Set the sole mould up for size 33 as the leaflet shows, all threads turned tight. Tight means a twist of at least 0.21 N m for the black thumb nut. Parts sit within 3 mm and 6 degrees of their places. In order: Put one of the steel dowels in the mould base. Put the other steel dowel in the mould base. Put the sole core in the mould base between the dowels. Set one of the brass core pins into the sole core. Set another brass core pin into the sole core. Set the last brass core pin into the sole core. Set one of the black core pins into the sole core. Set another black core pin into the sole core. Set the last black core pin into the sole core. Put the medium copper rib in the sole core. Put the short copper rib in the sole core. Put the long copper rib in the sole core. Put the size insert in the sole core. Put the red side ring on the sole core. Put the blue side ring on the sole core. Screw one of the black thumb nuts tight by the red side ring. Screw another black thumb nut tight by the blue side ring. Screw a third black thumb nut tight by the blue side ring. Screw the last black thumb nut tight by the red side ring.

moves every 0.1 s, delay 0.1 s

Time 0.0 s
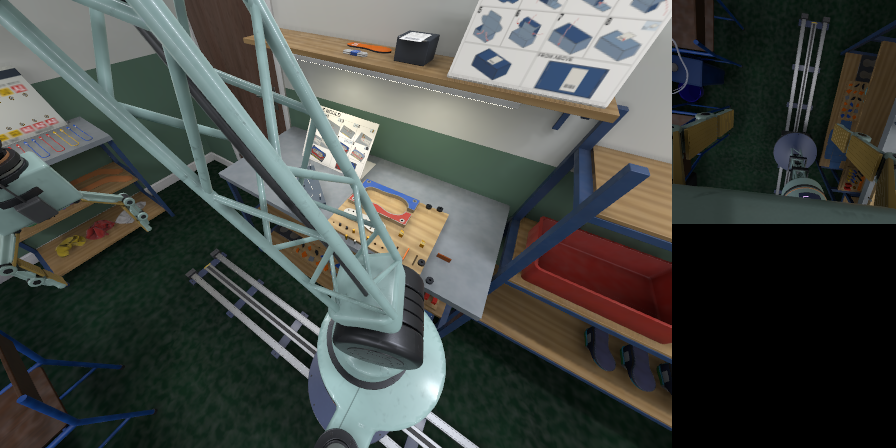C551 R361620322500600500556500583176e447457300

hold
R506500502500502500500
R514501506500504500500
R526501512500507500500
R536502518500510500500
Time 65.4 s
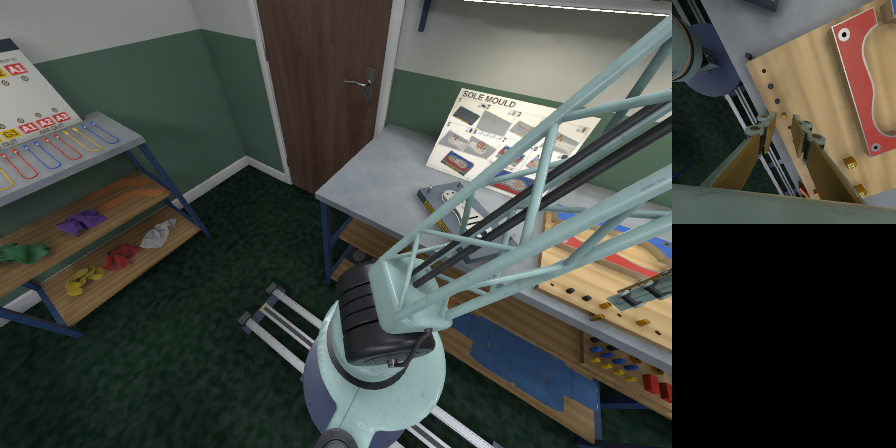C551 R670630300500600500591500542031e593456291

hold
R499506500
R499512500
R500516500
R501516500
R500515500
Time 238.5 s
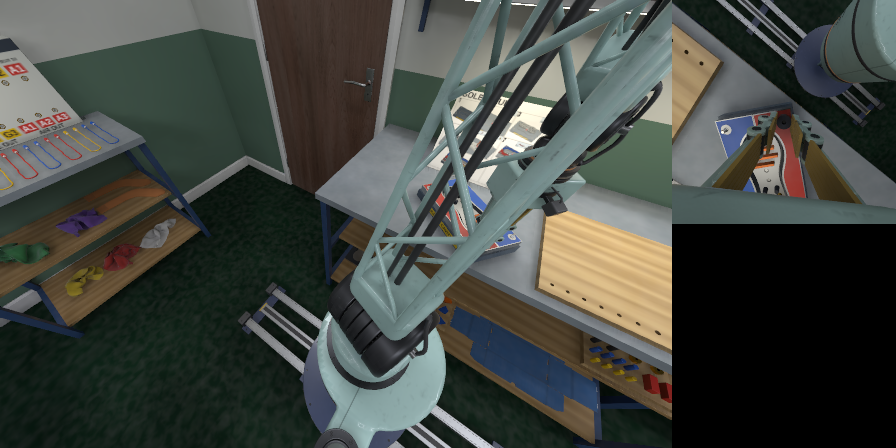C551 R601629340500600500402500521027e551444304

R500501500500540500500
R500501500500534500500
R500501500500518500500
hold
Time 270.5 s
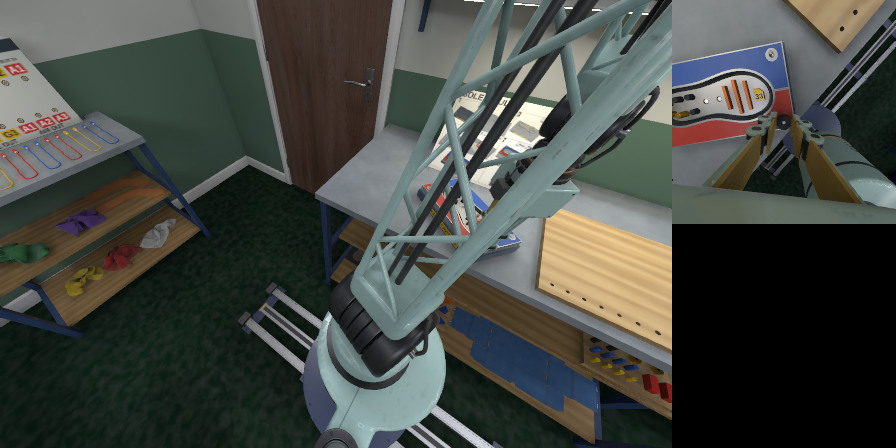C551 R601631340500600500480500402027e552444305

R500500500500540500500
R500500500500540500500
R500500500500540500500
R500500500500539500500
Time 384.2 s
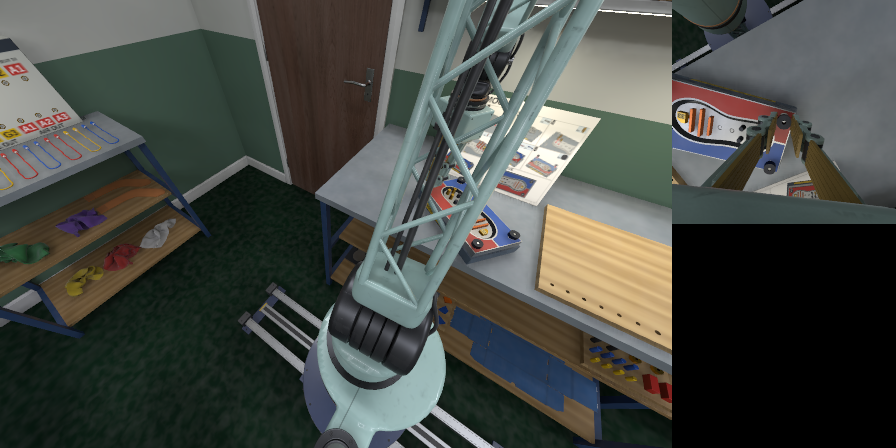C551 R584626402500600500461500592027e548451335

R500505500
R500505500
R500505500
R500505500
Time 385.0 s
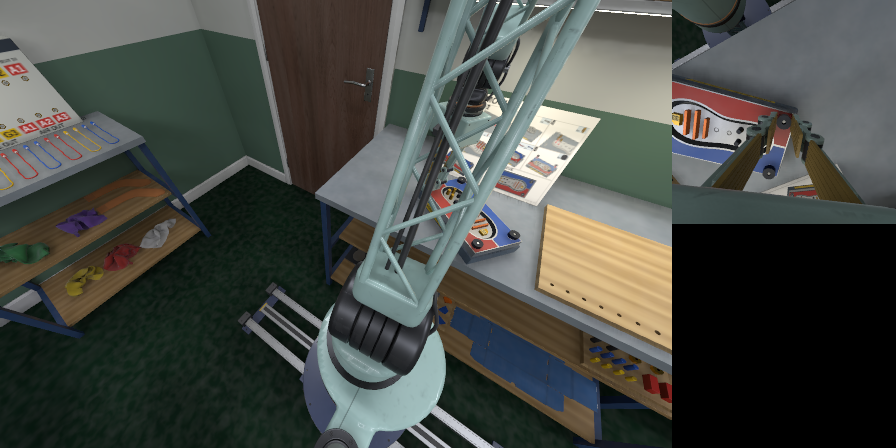C551 R584629402500600500461500592027e549452337

hold
hold
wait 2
R500500500500506500500
R500500500500512500500
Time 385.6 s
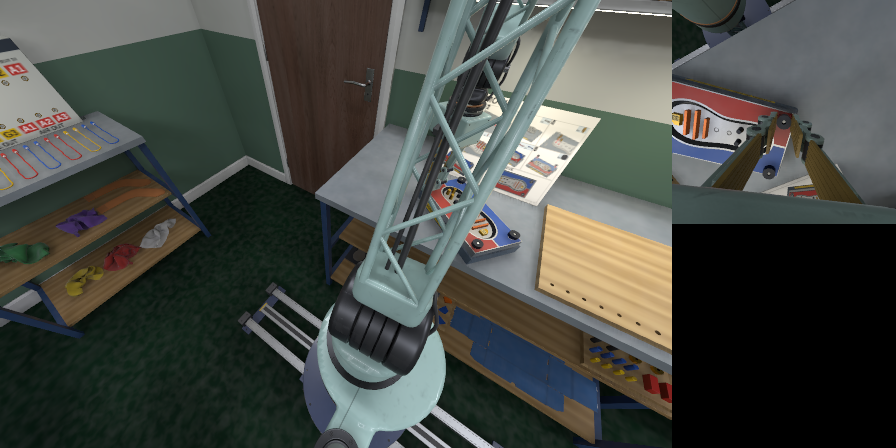C551 R584629402500600500465500594027e549452337

R500500500500518500500
R500500500500524500500
R500500500500532500500
R500500500500538500500
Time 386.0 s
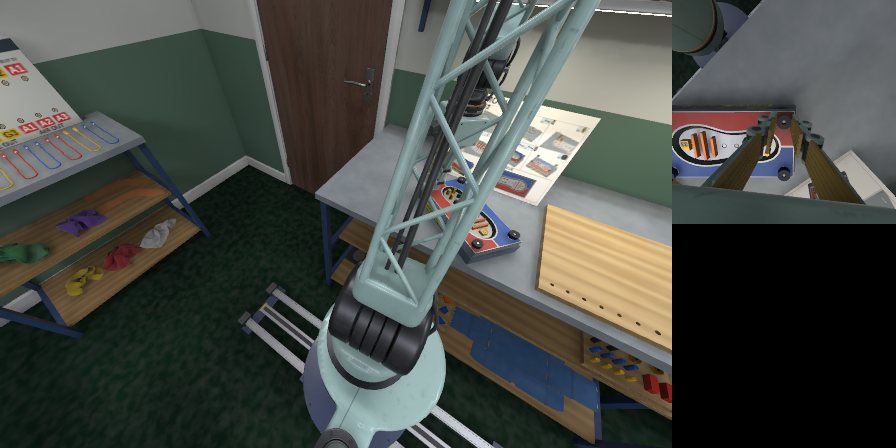C551 R584629402500600500501500600027e549452337

R500500501500540500500
R500500501500541500500
R500500501500541500500
R500500501500541500500
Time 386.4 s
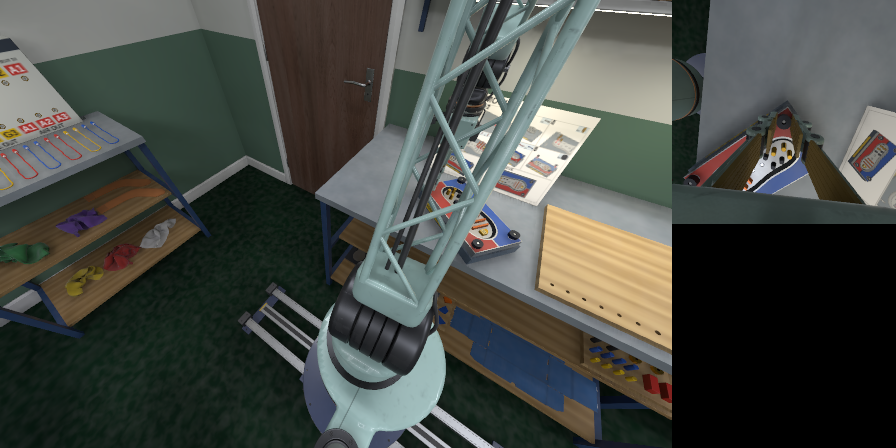C551 R584629402500600500559500580027e549452338

R500500501500541500500
R500500501500541500500
R500500501500541500500
R500500501500541500500
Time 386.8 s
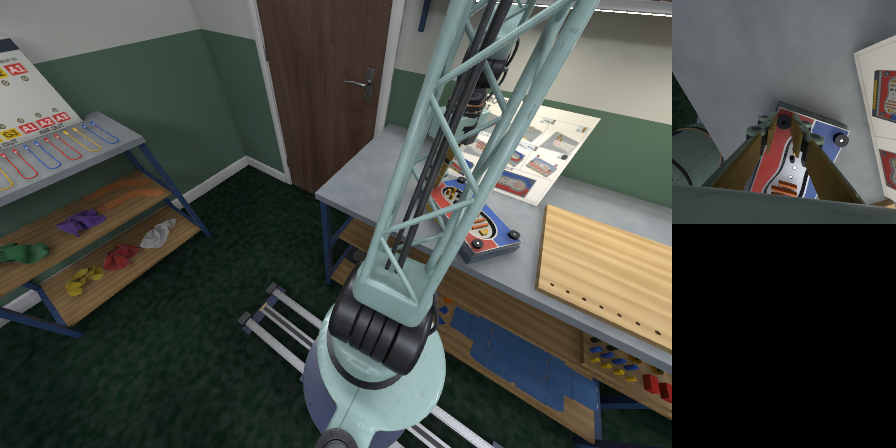C551 R584629402500600500595500530027e549452338

R500500500500540500500
R501500500501541500500
R501500500500541500500
R500500501500541500500
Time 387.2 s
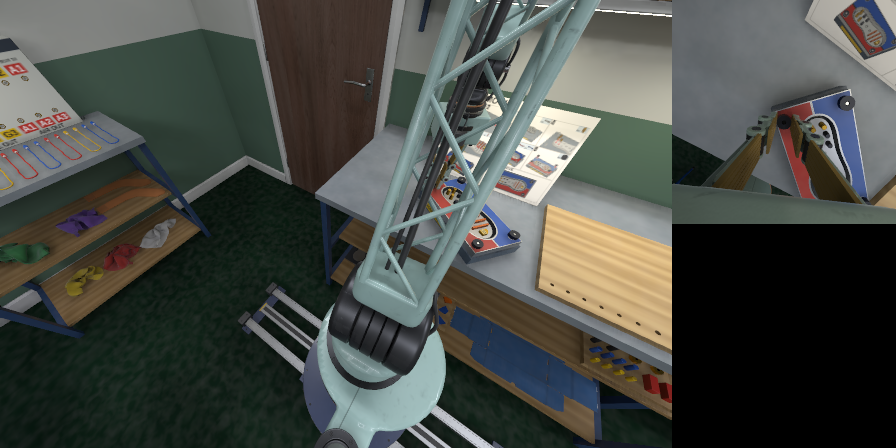C551 R584629402500600500595500468027e550452338

R500501501500541500500
R500501500501541500500
R501501500500541500500
R501501500500541500500
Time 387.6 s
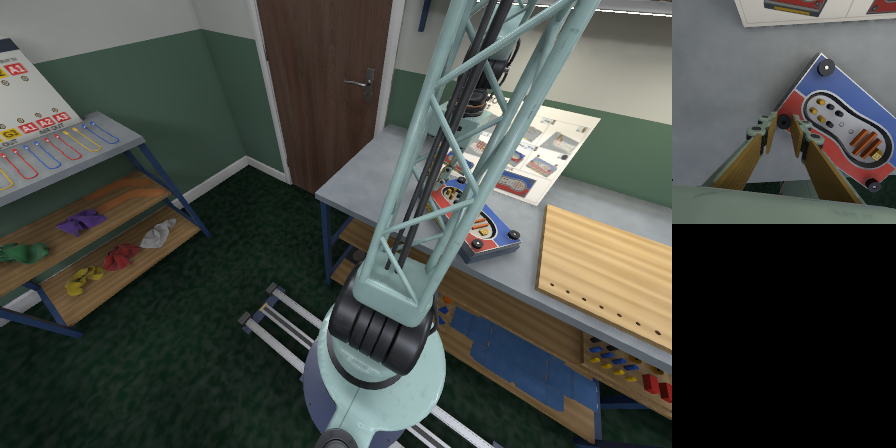C551 R584629402500600500558500418027e550452338

R500501500500541500500
R500501500500540500500
R500501500500539500500
R501501500500539500500
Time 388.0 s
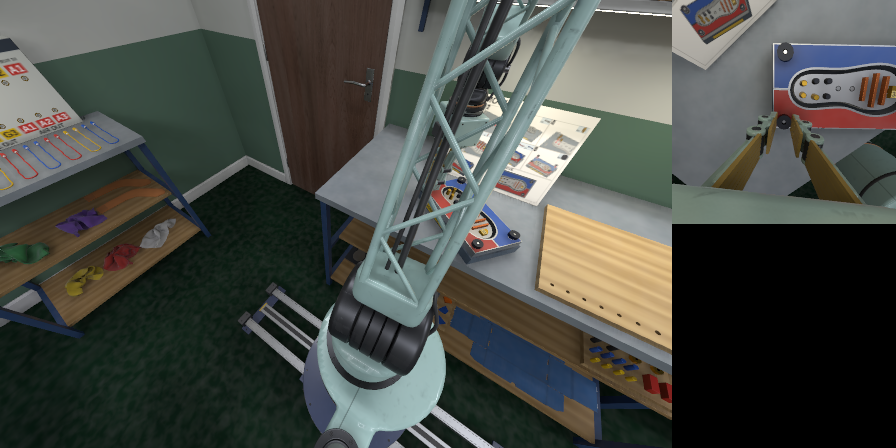C551 R584629402500600500500500400027e550452338

R500501500500539500500
R500501500500539500500
R500501500500539500500
R500501500500539500500
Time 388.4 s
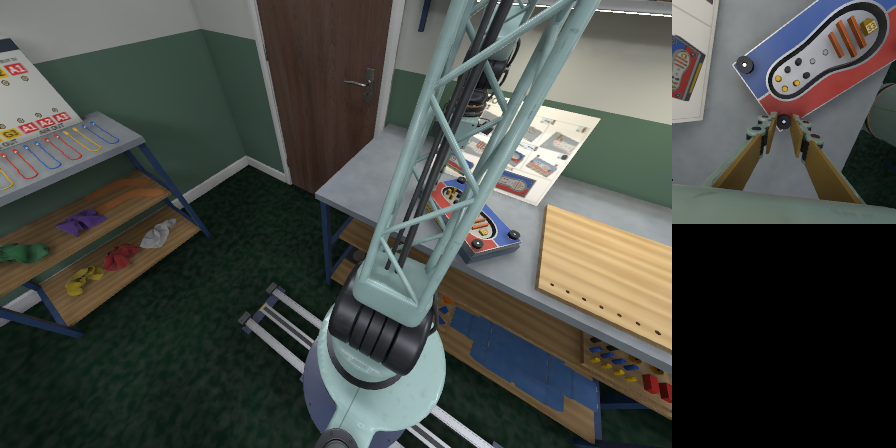C551 R584629402500600500443500418027e550452337

R500501500500539500500
R500501500500539500500
R500501500500539500500
R500501500500539500500
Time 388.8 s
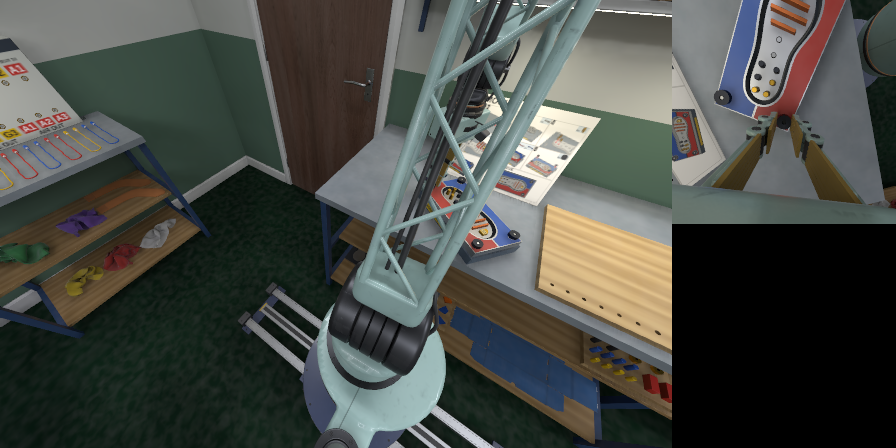C551 R584629402500600500407500464027e550452338

R500501500500539500500
R500501500500539500500
R500501500500531500500
R500501500500515500500
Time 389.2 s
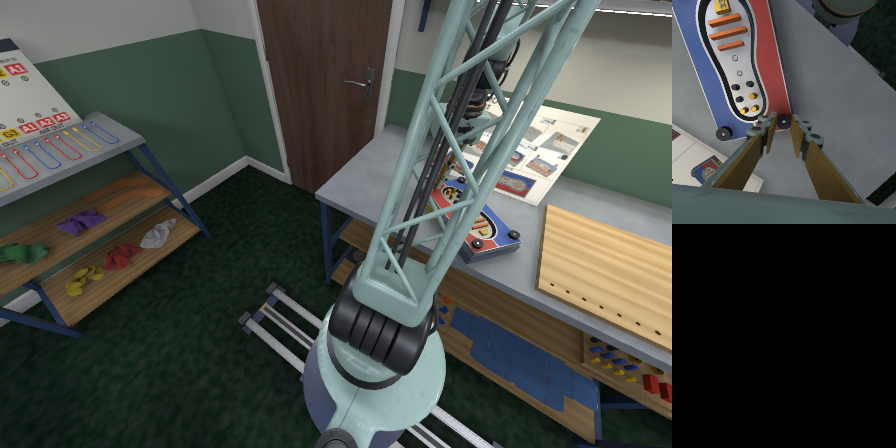C551 R584629402500600500402500519027e549452337

R500501500500504500500
hold
hold
R500501500500498500510
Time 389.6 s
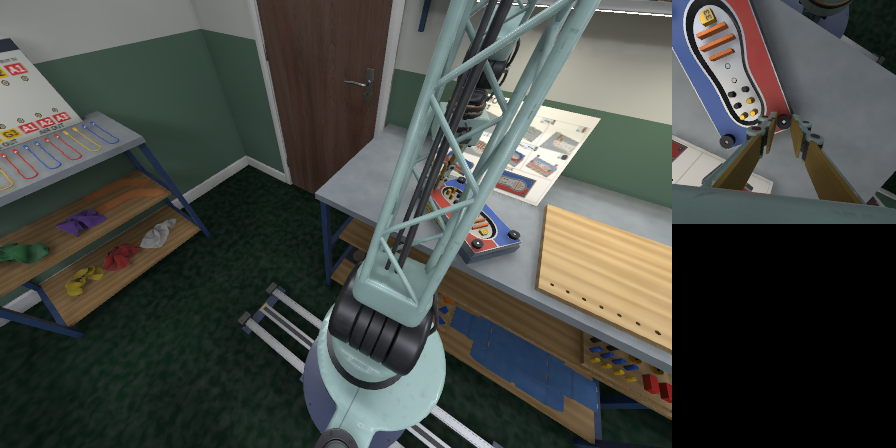C551 R584629402500600500403500523027e549452337

R500501500500495500500
R500501500500489500500
R500501500500481500500
R500500500500471500500
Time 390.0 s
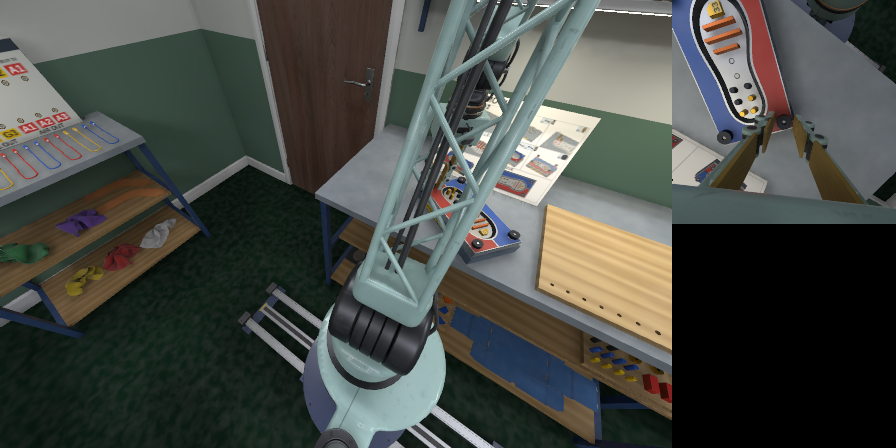C551 R584629402500600500400500506038e550452338

R500500500500463500500
R500500500500460500500
R500500500500459500500
R500500500500459500500
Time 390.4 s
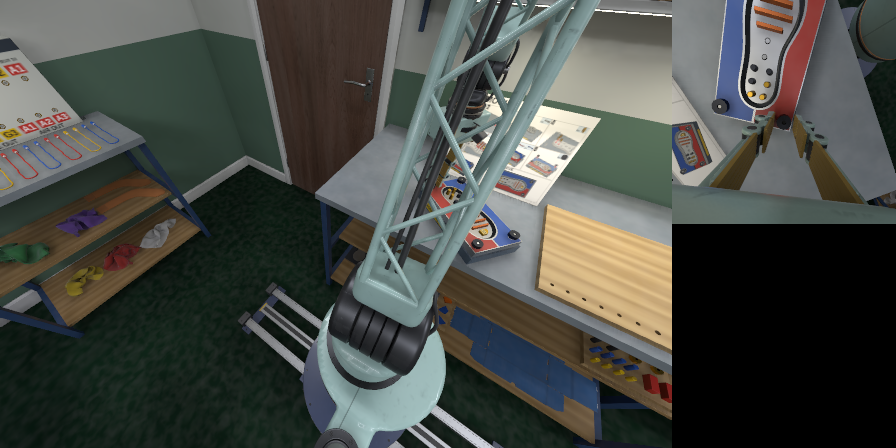C551 R584630402500600500414500449038e550452338

R500500500500460500500
R500500500500460500500
R500500500500460500500
R500500500500460500500
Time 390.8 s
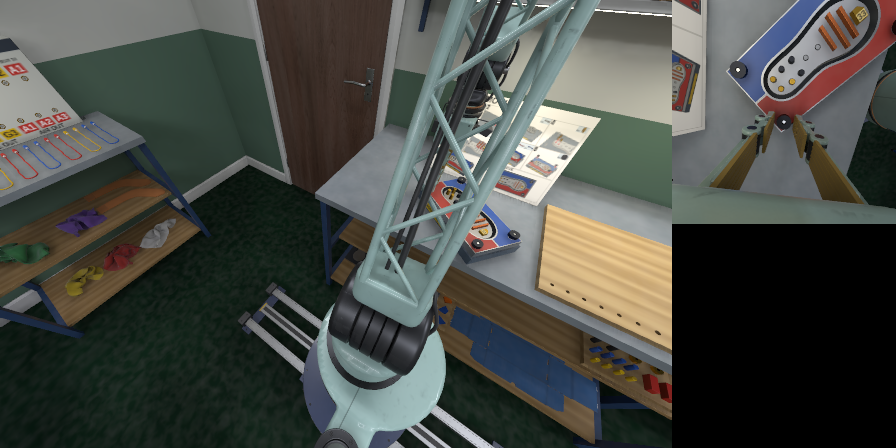C551 R584630402500600500459500409038e550452338

R500500500500459500500
R500500500500459500500
R500500500500460500500
R500500500500460500500
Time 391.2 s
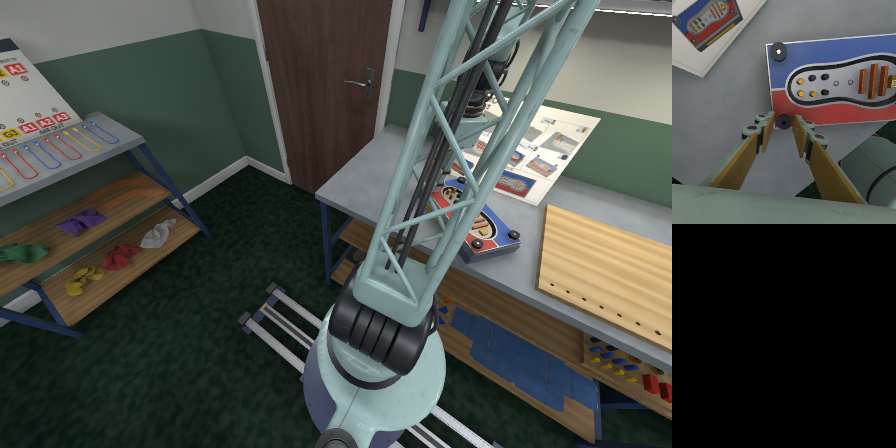C551 R584630402500600500521500402038e550452338

R500500500500460500500
R500500500500460500500
R500500500500460500500
R500500500500460500500
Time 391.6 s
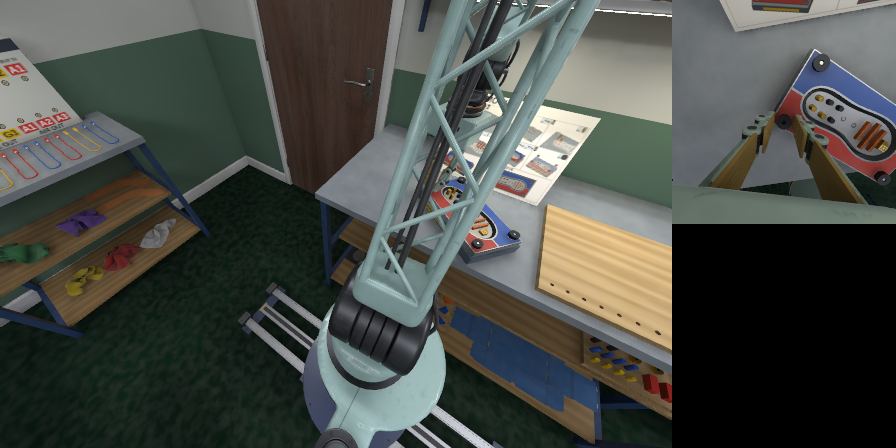C551 R584630402500600500573500432038e550452338

R500500500500459500500
R500500500500460500500
R501500500500460500500
R501500500500460500500
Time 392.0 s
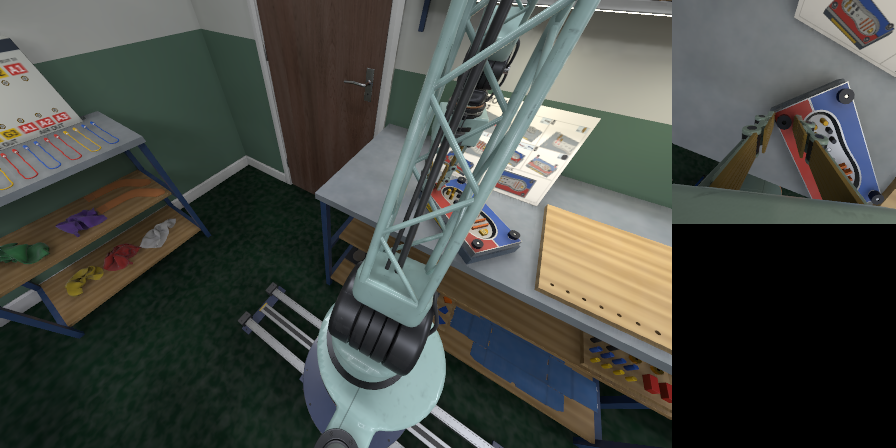C551 R584629402500600500599500488038e550452338

R500500500500460500500
R499500500500459500500
R500500500500459500500
R500500500500460500500
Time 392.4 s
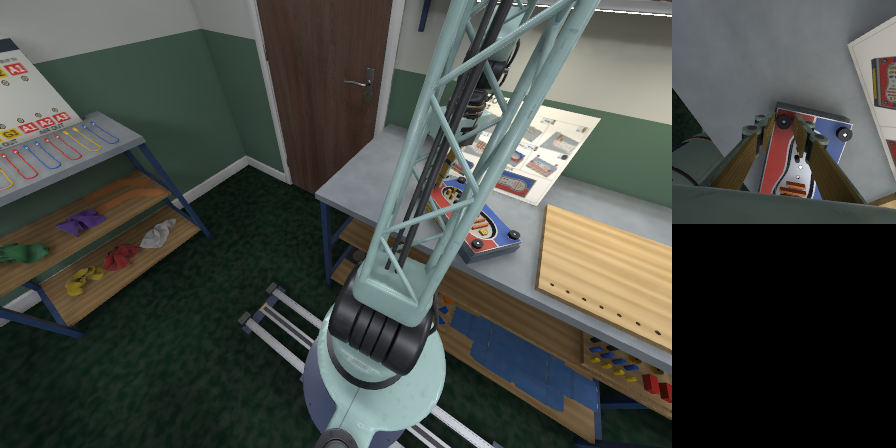C551 R584629402500600500588500548038e550452338

R500500500500460500500
R500500500500460500500
R500500500500460500500
R500500500500460500500
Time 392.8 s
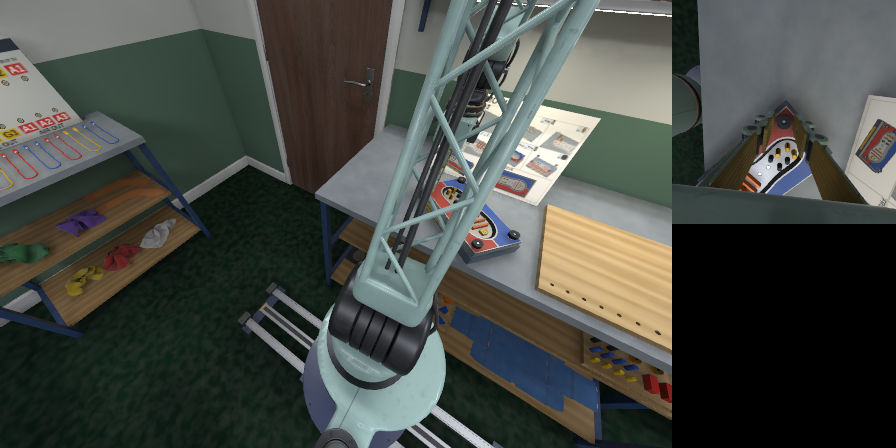C551 R584629402500600499536501593038e550452338

R500500500500460500500
R500500500500460500500
R500500500501459500500
R500500500501459500500
